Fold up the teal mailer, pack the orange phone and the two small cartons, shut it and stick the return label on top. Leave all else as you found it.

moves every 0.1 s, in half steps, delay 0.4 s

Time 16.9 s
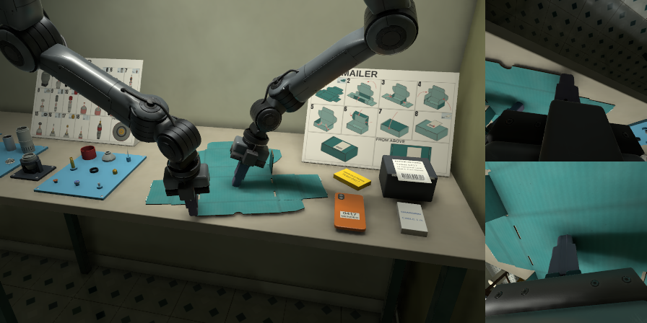C527 R495634475462592498592538504000e575525447 L471628436504597525400505496000e394531446

L491478570
L492490574503500499500
L492500572
L493506566
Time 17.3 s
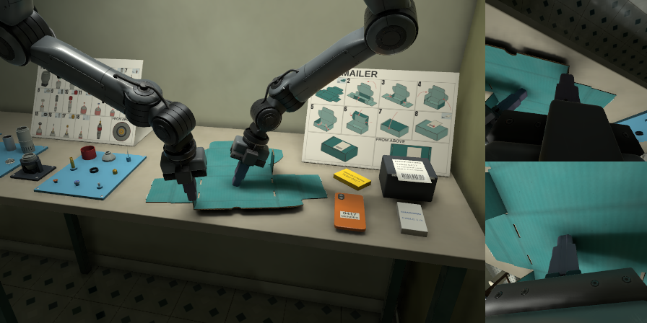C527 R495634476462592499592538504000e575525447 L470621442508596525401509495000e388528449

L494508553
L498510536
L500512522
L503510510
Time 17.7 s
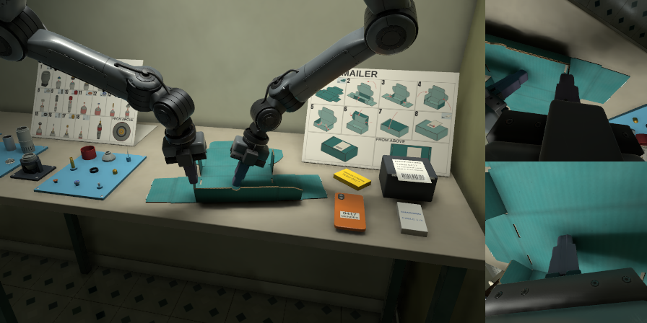C527 R495634476462592499592538504000e575525447 L470618457509596526401511495000e384526450

L503508508
Re484518476
Re479526455
Re474528451
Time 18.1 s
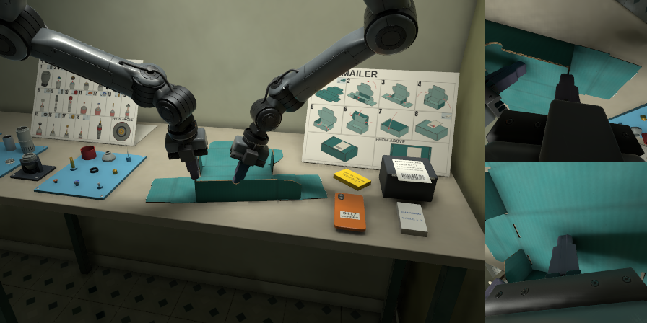C527 R495634476462593499592538504000e575525447 L470619462509596526401510496000e385525451

Re472526452
Re468526451
R499520497e466526450
Re461524452
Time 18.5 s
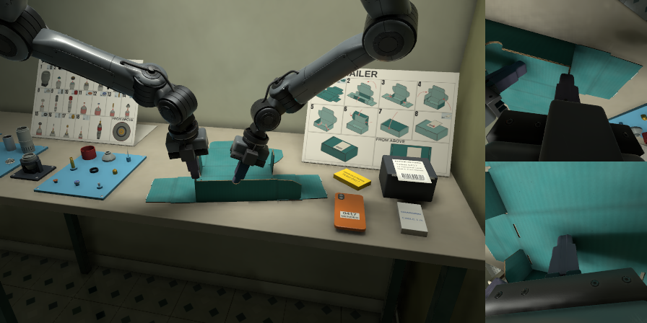C527 R495634476462593498592538504000e574527442 L470619463509596526401510496000e385526451

Re458522453
Re456520454
Re453518455
Re451516456
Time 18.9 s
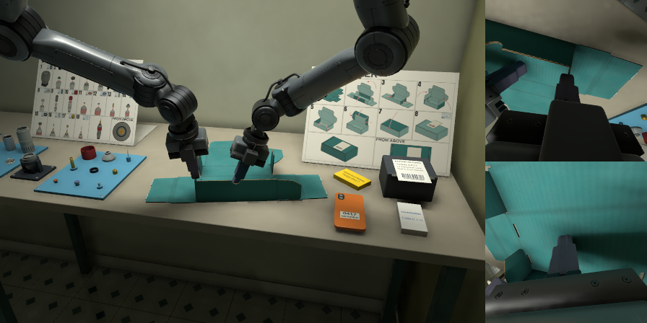C527 R495634476462593498593538505000e569532432 L470619463508596526401510496000e386526451

Re447514459
Re445512461
Re443510464
R500520496498502499536e444508469
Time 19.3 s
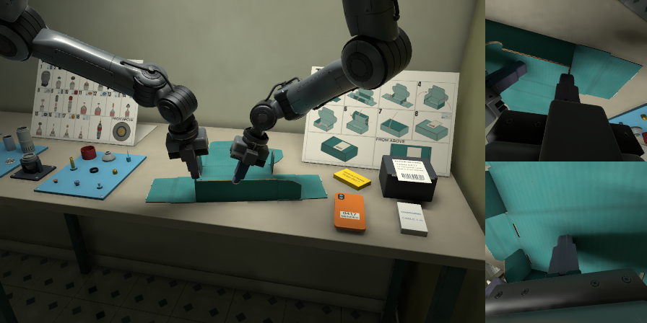C527 R495634476462593498593538505000e562536421 L470619463508596526401510496000e386526451

R515508495490500492500e458506487
R541492495481498482500e475504509
R566478496476498473500
R568468502476496473500
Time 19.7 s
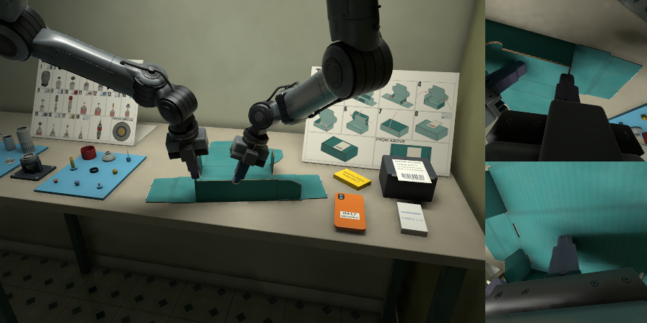C527 R495634476463593498593538505000e551538413 L470619463509596526401510496000e386526451

R560468511476496475500
R562474516474496472500e447504556
R561480525474494472500e446500565
R555486529474494474500e461496575
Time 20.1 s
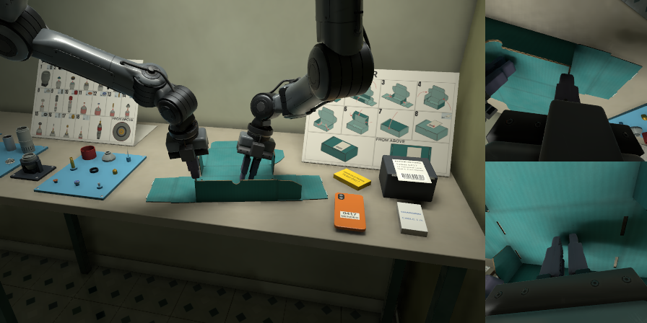C527 R504630475476596485597525503020e544539413 L470619463509596526401510496000e385526451

R544488541470494479500
R526490554467496487500
R510492560468498494500
R504496555471500497500
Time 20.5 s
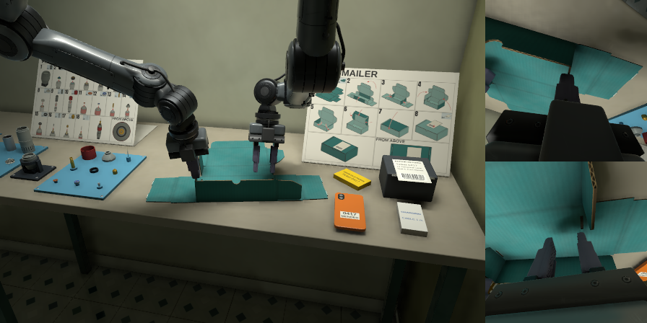C527 R516625479494594466600507503036e534540424 L470619463509596526401510495000e386526451

R500496549475500498500
R501498529486500498500
R503500508
hold
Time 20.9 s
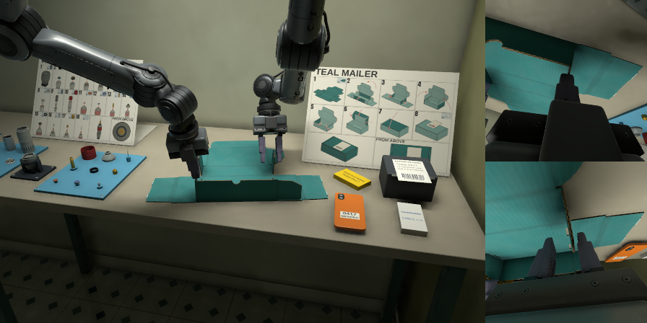C527 R521624492503582442600500505036e533532457 L470619463509596526401510496000e386526451

hold
hold
hold
R499502497
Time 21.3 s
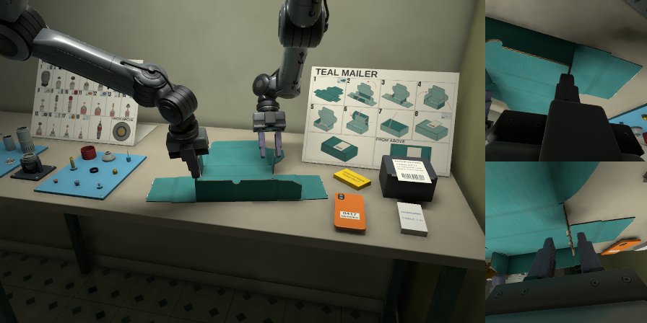C527 R521623496503577437600500505036e534527467 L470619463509596526401510495000e386526451

hold
hold
R501500498
hold
hold
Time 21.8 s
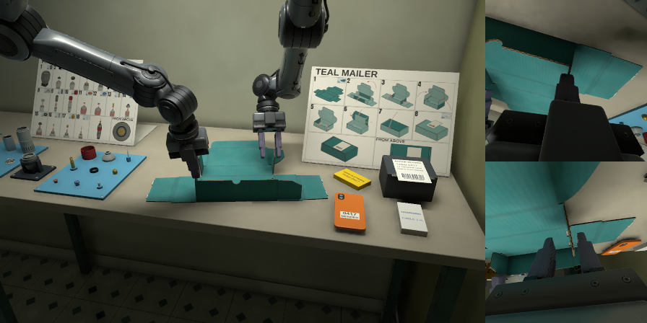C527 R521623495503578437600500505036e534527466 L470619463509596527401510495000e386526451

R506500500500504500500
R512500498500508500464
R510500497500508500500
hold
R500500500
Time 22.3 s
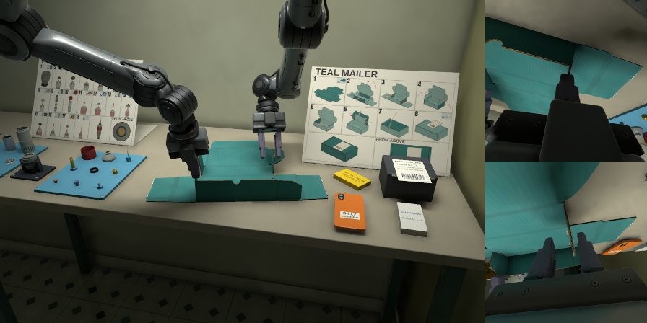C527 R521623495503578437600500505036e534528466 L470619463509596527401510495000e386526451

hold
hold
hold
hold
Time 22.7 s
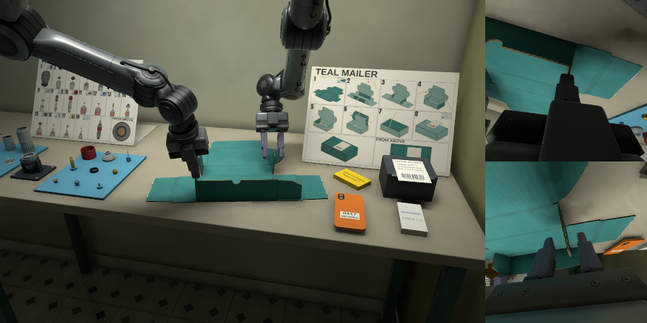C527 R522623495500578437600500500036e535528465 L470619463509596527401510495000e386526451

R501500498502500501500
R500498496509500499500
R499498493520500499500
R501496487528500500500
